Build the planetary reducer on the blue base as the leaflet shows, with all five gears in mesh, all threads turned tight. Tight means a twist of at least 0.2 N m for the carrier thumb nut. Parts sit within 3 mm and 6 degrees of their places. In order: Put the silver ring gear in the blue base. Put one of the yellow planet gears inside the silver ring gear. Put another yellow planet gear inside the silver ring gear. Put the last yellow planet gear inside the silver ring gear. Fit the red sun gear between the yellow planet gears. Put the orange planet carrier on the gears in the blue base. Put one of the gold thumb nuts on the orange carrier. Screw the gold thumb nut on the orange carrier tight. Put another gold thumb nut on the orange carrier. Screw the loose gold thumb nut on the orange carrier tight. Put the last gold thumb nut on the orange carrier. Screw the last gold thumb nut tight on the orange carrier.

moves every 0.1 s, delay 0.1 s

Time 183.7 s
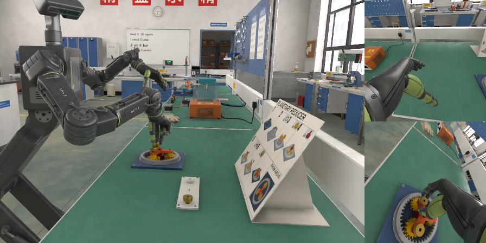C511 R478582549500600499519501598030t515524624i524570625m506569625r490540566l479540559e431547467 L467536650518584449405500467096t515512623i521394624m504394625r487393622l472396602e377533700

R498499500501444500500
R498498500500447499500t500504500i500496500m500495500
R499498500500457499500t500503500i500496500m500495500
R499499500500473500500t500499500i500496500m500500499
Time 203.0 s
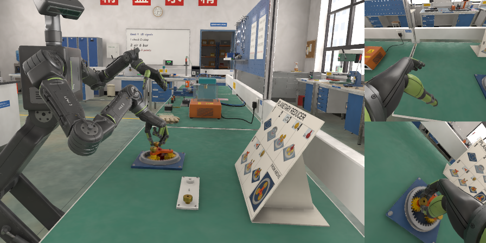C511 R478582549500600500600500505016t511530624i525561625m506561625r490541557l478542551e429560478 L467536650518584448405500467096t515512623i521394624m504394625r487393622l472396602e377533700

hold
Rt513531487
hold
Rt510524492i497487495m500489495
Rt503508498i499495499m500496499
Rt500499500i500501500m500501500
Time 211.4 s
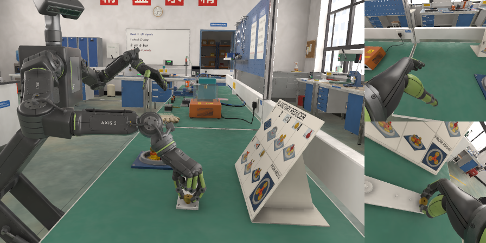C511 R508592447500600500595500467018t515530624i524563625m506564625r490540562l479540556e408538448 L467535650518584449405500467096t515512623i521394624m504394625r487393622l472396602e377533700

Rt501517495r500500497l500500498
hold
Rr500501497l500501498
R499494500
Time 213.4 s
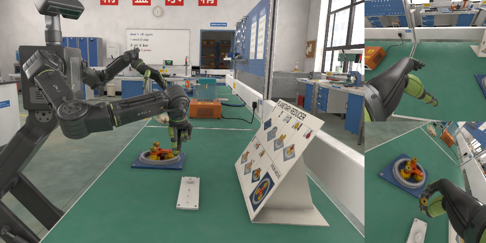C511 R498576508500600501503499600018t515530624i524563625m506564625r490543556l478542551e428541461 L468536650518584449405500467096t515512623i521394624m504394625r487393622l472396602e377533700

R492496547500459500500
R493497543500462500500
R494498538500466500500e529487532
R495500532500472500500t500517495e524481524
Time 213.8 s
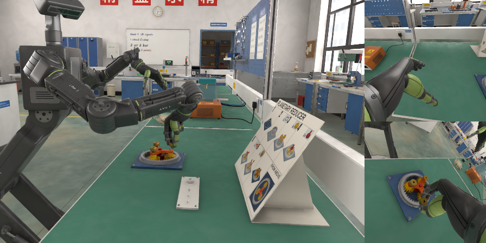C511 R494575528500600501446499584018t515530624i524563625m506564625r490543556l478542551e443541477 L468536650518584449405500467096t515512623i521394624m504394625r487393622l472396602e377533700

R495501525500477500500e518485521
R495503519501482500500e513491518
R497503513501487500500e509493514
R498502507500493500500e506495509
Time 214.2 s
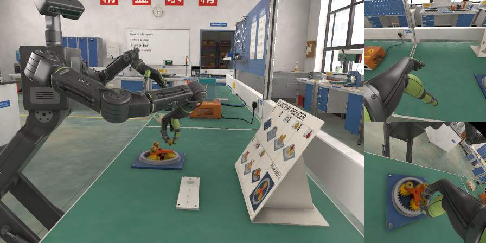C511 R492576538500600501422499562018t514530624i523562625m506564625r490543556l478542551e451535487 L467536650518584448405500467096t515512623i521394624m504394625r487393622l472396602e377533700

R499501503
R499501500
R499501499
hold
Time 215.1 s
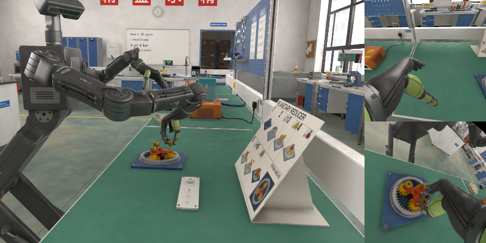C511 R492578540499600501419499559018t514530624i523562625m506564625r490543556l478542551e452534489 L467536650518584448405500467096t515512623i521394624m504394625r487393622l472396602e377533700

hold
hold
Rt503517495
R499499499
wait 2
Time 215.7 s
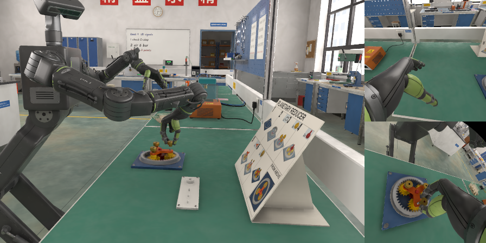C511 R492578540499600501419499559018t514530624i523562625m506564625r490543556l478542551e452534489 L467536650518584448405500467096t515512623i521394624m504394625r487393622l472396602e377533700

R499500498
R498501497501500500500
R498502497
R499502497
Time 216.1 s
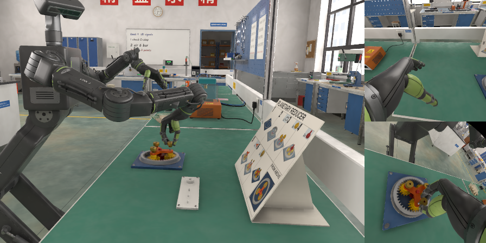C511 R492578539499600501419499559018t514530624i523562625m506564625r490543556l478542551e452535489 L467536650518584448405500467096t515512623i521394624m504394625r487393622l472396602e377533700

R499503498
R499504499
R499503499500500501500
R499501499
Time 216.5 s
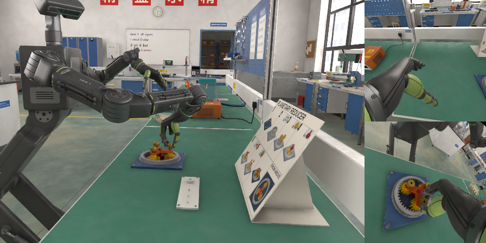C511 R492580539499600502419498559018t514530624i523562625m506564625r490543556l478542551e452535489 L467536650518584448405500467096t515512623i521394624m504394625r487393622l472396602e377533700

hold
hold
R499499499501513499500
R498500499501527500500
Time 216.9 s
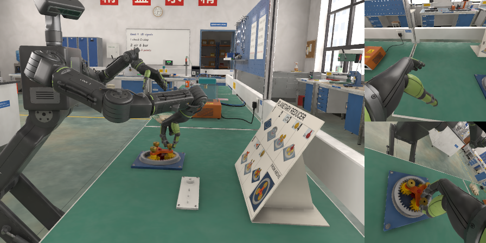C511 R492580539499600502420498560018t515530624i524563625m506564625r490543556l478542551e452535489 L467536650518584448405500467096t515512623i521394624m504394625r487393622l472396602e377533700

R498500499500541500500
R498500499500552500500e469509458
R498499499501557500500
R498499499501557500500
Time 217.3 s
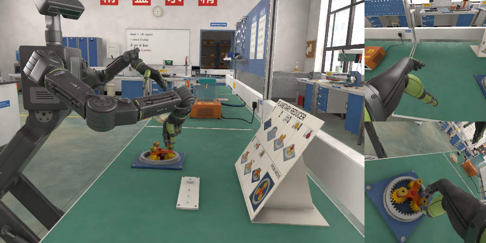C511 R492581539500600502485498599018t514530624i524562625m506564625r490543556l478542551e439540471 L467535650518584448405500467096t515512623i521394624m504394625r487393622l472396602e377533700

R498499500501553500500
R498499500501548500500
R499499501501546500500e484505489
R499499501500546500500
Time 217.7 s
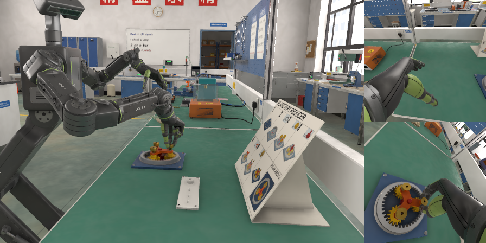C511 R492581539501600501548498588018t513530624i524563625m506564625r490543556l478542551e431540462 L467536650518584448405500467096t515512623i521394624m504394625r487393622l472396602e377533700

R499499501500546500500
R499500501500548500500
R499500501500553500500
R500499500500550500500
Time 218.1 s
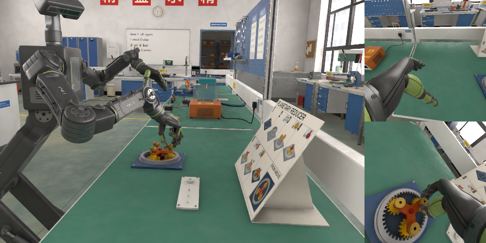C511 R492581540501600501594499535018t513530624i524563625m506565625r490543556l478542551e429545464 L467536650518584449405500467096t515512623i521394624m504394625r487393622l472396602e377533700

R500499500500540500500
R499499500499525500500
hold
hold
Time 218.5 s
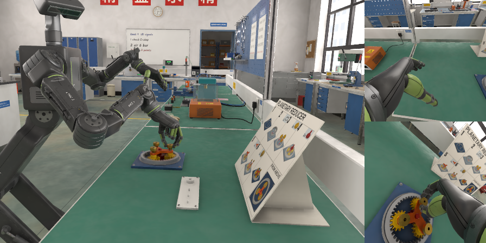C511 R492581540502600500599498486018t513530624i524563625m506564625r490543556l478542551e433553475 L468536650518584448405500467096t515512623i521394624m504394625r487393622l472396602e377533700

R499499500500500500500t503516496
Rt502508498i499496499m500496499
Rt500499500i500501500m500501500
Rt500498500i500502500m500502500
Rt500496500i500504500m500504500
Rt500496500i500504500m500504500
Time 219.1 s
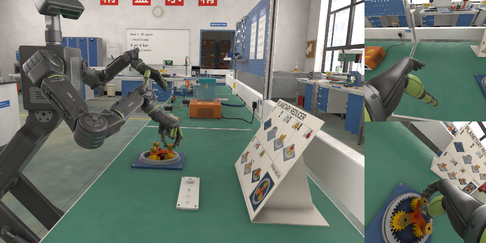C511 R492581540502600500599498486022t513529624i524564626m506566625r490543556l478542551e434553476 L467536650518584449405500467096t515512623i521394624m504394625r487393622l472396602e377533700

hold
Rt501498500i500503500m500501500r500499502l500499501
Rr500498506l501497503
R500500498500493500500i500501500r500498504l501498506
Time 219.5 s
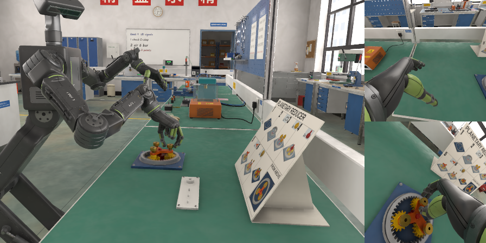C511 R492581540501600500599498486029t513525624i524568626m506570625r490543556l478542551e434553476 L467536650518584448405500467096t515512623i521394624m504394625r487393622l472396602e377533700

R501500496501481501500t501500500r500499507l500499504
R500500496501466502500r500499505l500500502
R499499497500453501500r500499505l500500502
R499499499500448500500r500500502e492472471
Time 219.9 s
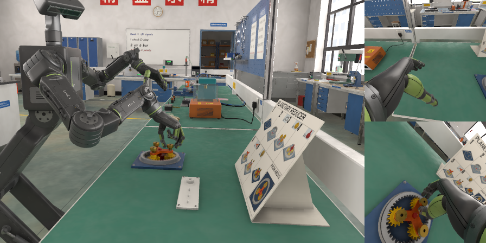C511 R492581539499600500599501514030t514525624i524569626m506570625r490541564l478540556e431550470 L467536650518584448405500467096t515512623i521394624m504394625r487393622l472396602e377533700

R499498499501451499500r500500501
R500498499501454499500l500500502
R500499500501455500500
R500498500501455500500
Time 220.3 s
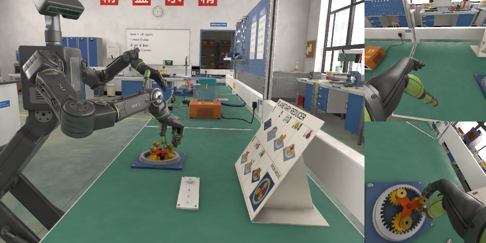C511 R492581539499600500557501582030t515525624i524569626m506570625r490540566l478540558e431540462 L467536650518584449405500467096t515512623i521394624m504394625r487393622l472396602e377533700

R499499500500453499500
R498499500500448499500l501499501
R498499500500444500500t500505500i500494500m500495500
R499499500500442500500
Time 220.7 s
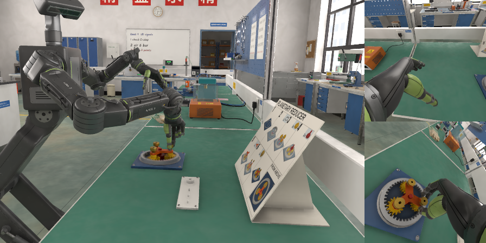C511 R492581539500600500498500600030t515525624i524569626m506570625r490540566l478540559e438539469 L467535650518584449405500467096t515512623i521394624m504394625r487393622l472396602e377533700

R499499501500445499500i500494500m500495500
R499499501500455499500t500501500i500494500m500495500
R498499500500473500500t500499500i500499500m500495500
R498499499499499500500m500495500
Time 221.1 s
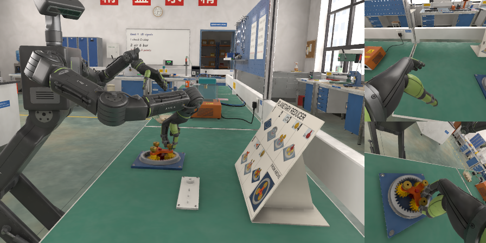C511 R492581540500600501428499570021t515527625i524563626m506564626r490540566l479539560e450537485 L468536650518584449405500467096t515512623i521394624m504394625r487393622l472396602e377533700

R499499498499523500500t500502499i500498499m500499499
R500499498500543500500t500511497i499493498m500497498r500500499l500500499e478507466
R500500498500554500500t502519495i499490497m500493496r500500497l500500497
R499499498500558500500t503522494i498488497m500490496l501500497
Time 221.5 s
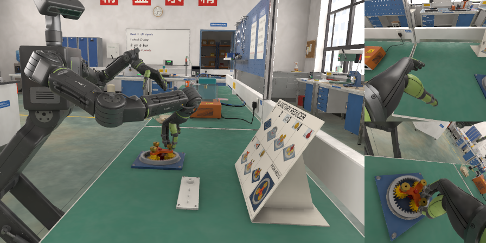C511 R492581540500600500449500586020t514527624i524562626m506562625r490540566l479539560e446538480 L467536650518584448405500467096t515512623i521394624m504394625r487393622l472396602e377533700

R499499498500557500500i498488496r500500497
R499499498501553500500r500500497l501501497
R499499499501549500500t505519494m499489495e477508483
R498499500500549500500r500500497e480526499
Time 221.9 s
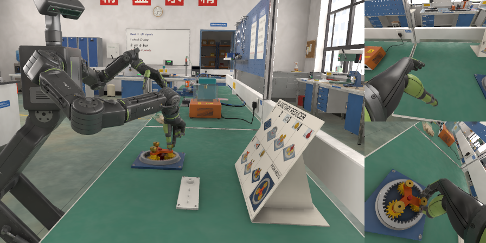C511 R492581539499600500528500596017t513529624i525562626m506562625r490540562l479539556e434540464 L467536650518584448405500467096t515512623i521394624m504394625r487393622l472396602e377533700

R499499500500552499500r500500497l500500498e482542514
R499499499500555499500e490539522
R499499498500558500500m500490496r500501497l500500498
R499498499500554500500t502511497i498493498m500494498r500500499l500500499
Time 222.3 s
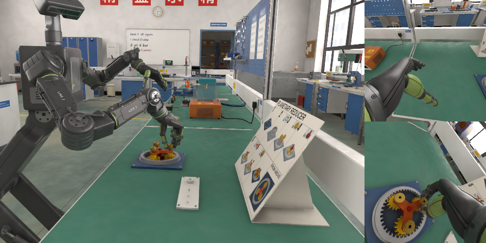C511 R492581539499600500587501550017t514529624i525562626m506561625r490540559l479540553e427553468 L467536650518584449405500467096t515512623i521394624m504394625r487393622l472396602e377533700

R499498499500543499500t499501500i500499500m500499500r500500501l500500501
R499498499500523499500t499498500i500502500m500502500
R499499499499497500500t500496500i500504500m500504500
R499499499499472500500t501495499i500508499m500507499r500500502l500500502
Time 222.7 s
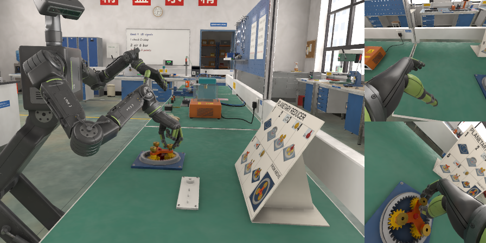C511 R492581539500600501600500492020t514527624i525563626m506563626r491540559l479540553e429560479 L468536650518584448405500467096t515512623i521394624m504394625r487393622l472396602e377533700

R499499499500454500500t501496500i499506500m500507500r500500503l500499503
R499499499500446500500t501499500m500504500r500500504l500499504
R499498499501447499500i499500500l500500504
R500498500501450499500r499501503l500500502e505478486
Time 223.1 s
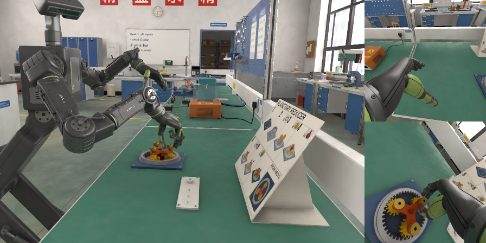C511 R492582539499600499587502549032t515523624i524570626m506570625r491540562l478539556e427553469 L467535650518584449405500467096t515512623i521394624m504394625r487393622l472396602e377533700

R500498500501451499500t500501500r500500502l501500502
R500498500501451500500r500500502
R499499500501448500500
R499499500500444499500i500499500m500499500
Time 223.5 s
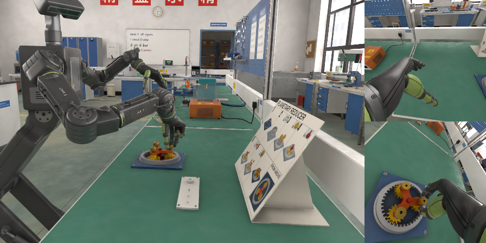C511 R492581539499600500531501595030t515524624i523569625m506570625r490540565l479539559e432546467 L467536650518584449405500467096t515512623i521394624m504394625r487393622l472396602e377533700

R499499500500442499500t500504500i500495500m500495500
R499499501500441500500
R498499500500449500500t500504500i500495500m500495500
R498499500500460500500t500504500i500495500m500495500e522484528
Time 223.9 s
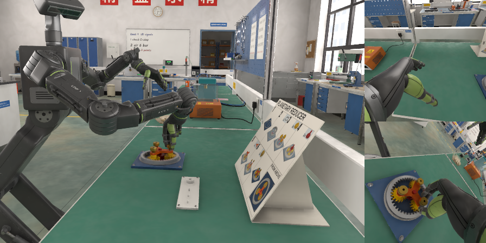C511 R492581539500600501441499581023t515527624i523565625m506565625r490540566l479539560e448541486 L468536650518584449405500467096t515512623i521394624m504394625r487393622l472396602e377533700

R499499499500483500500t500499500i500495500m500495500
R499499499500509500500i500497500m500498500e497497491
R499499498499533499500t500508498i499496498m500497498l500500499
R500500498499549500500t501518495i499494497m500495497r500500497l500500497
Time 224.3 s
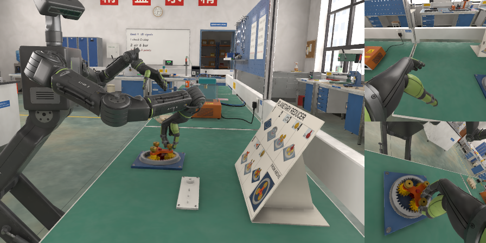C511 R492581540499600501428499569021t515525625i524562626m506562626r490540566l479539560e450538486 L467536650518584448405500467096t515512623i521394624m504394625r487393622l472396602e377533700

R500499498500557500500t502522494i498491497m500492496e465517462
R500499499501559500500m500491496r500500497l501500497
R500499499501558499500i498490497m500490496r500500497l501501497
R500498500501554499500e472512481
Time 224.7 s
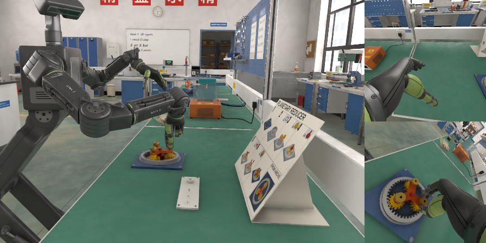C511 R492581539499600500510500600018t515530624i524562626m506563625r490540562l479539556e434544467 L467535650518584448405500467096t515512623i521394624m504394625r487393622l472396602e377533700

R500499500501552500500t502518495r500500497l500500498e475531501
R500499499501553500500t502518494r500500497l500500498e480540516
R500499498500557500500
R500499498500559501500e498526528
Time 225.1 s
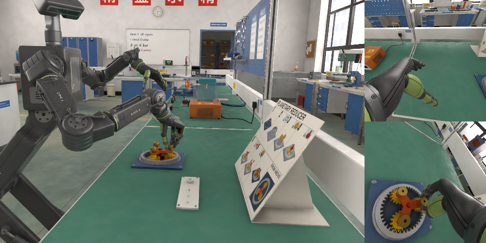C511 R492582539500600500571500571018t515529624i524562625m506563625r491540559l479540554e426555469 L467536650518584449405500467096t515512623i521394624m504394625r487393622l472396602e377533700

R500498498500556500500t502512497i499493498m499493498l500500499
R500498498500545500500t500503500i500498500m500498500l500500501
R500498498500531500500t500498500i500501500m500501500r500500501l500500501
R500499498499516500500t500497500i500504500m500504500
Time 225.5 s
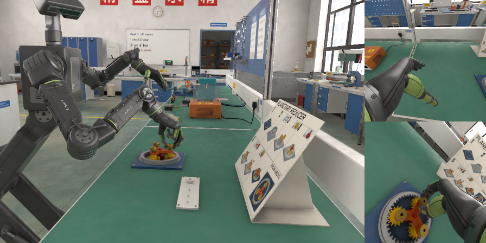C511 R492581539499600501600501499019t515529624i524562626m506563626r491540558l479540553e426564482 L468536650518584448405500467096t515512623i521394624m504394625r487393622l472396602e377533700

Rt500496499i499505499m500505499
hold
Ri500502500
Ri500502500m500502500r500500502l500500502
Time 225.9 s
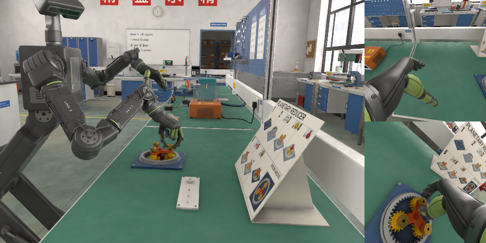C511 R492581539500600500599500485028t515524624i523567625m506568625r491540559l479540554e428565485 L467536650518584448405500467096t515512623i521394624m504394625r487393622l472396602e377533700

Rl501499503
Rr499501504l501498503
Rr499501504l500499503
hold
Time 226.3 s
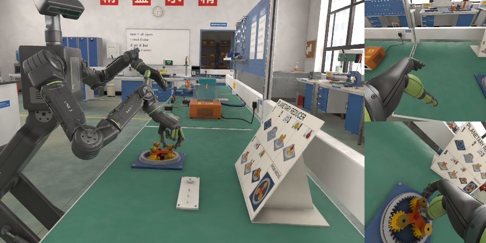C511 R492581539499600500599501485030t515524624i524569625m506570625r490540562l479538557e428565485 L467536650518584448405500467096t515512623i521394624m504394625r487393622l472396602e377533700

Rr500500502
Rr500500502l500501501
hold
R499499500500492499500r500500501
R499499500500480499500l501500501
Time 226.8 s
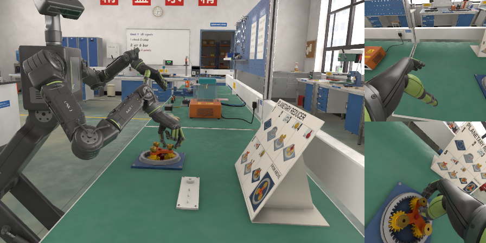C511 R492581539500600500599500487030t515524624i523569625m506570625r490541566l478539559e428565485 L467536650518584448405500467096t515512623i521394624m504394625r487393622l472396602e377533700

R499500499500467500500
R499500499500455500500
R499499499501448500500
R500498499501446500500
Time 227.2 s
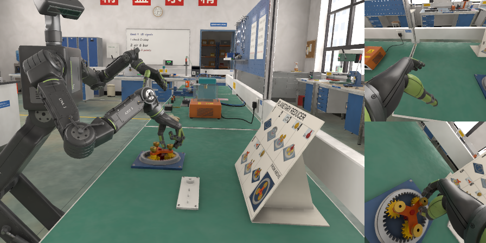C511 R492582539499600499586501550030t515524624i523569625m506570625r490541566l479539560e425558472 L467535650518584448405500467096t515512623i521394624m504394625r487393622l472396602e377533700

R500498499501446500500
R500498499501446500500
R500498500501446499500
R499498501501445499500i500499500m500498500
